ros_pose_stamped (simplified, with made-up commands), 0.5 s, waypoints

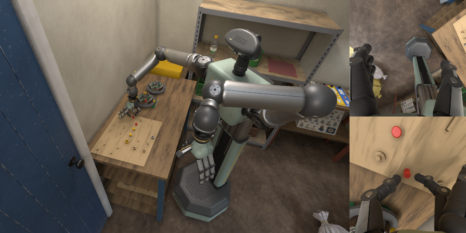R 445 -527 46, 5 -2 -100, 97 -22 5, 25, tips 0 -22 145, 23 100 132, 0 21 147, -23 101 131. L 494 265 508, 0 0 -100, 0 -100 0, 126, tips 0 76 145, 23 -74 147, 0 -74 147, -23 -74 147. Base. Camera 809 546 1135, -42 -58 -70, -85 52 8
right_pose: {position: {x: 0.4452, y: -0.5274, z: 0.0456}, orientation: {x: 0.781, y: 0.624, z: 0.016, w: 0.023}}
right_gripper: {position: 0.0254}
right_thumb: {thumb_x: 0.0000, thumb_y: -0.0224, thumb_z: 0.1451}
right_index: {index_x: 0.0230, index_y: 0.1000, index_z: 0.1315}
right_middle: {middle_x: 0.0000, middle_y: 0.0207, middle_z: 0.1468}
right_ring: {ring_x: -0.0230, ring_y: 0.1007, ring_z: 0.1310}
left_pose: {position: {x: 0.4935, y: 0.2647, z: 0.5084}, orientation: {x: -1.000, y: 0.000, z: 0.001, w: 0.000}}
left_gripper: {position: 0.1261}
left_thumb: {thumb_x: 0.0000, thumb_y: 0.0757, thumb_z: 0.1449}
left_index: {index_x: 0.0230, index_y: -0.0740, index_z: 0.1466}
left_middle: {middle_x: 0.0000, middle_y: -0.0740, middle_z: 0.1466}
left_ring: {ring_x: -0.0230, ring_y: -0.0740, ring_z: 0.1466}
base: {forward: 0.0000, left: 0.0000, turn_left: 0.000}

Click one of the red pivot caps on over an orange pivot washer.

right_pose: {position: {x: 0.4455, y: -0.5270, z: 0.0326}, orientation: {x: 0.781, y: 0.624, z: 0.016, w: 0.023}}
right_gripper: {position: 0.0256}
right_thumb: {thumb_x: 0.0000, thumb_y: -0.0217, thumb_z: 0.1452}
right_index: {index_x: 0.0230, index_y: 0.1031, index_z: 0.1285}
right_middle: {middle_x: 0.0000, middle_y: 0.0207, middle_z: 0.1467}
right_ring: {ring_x: -0.0230, ring_y: 0.1030, ring_z: 0.1287}
left_pose: {position: {x: 0.4934, y: 0.2647, z: 0.5085}, orientation: {x: -1.000, y: 0.000, z: 0.002, w: 0.000}}
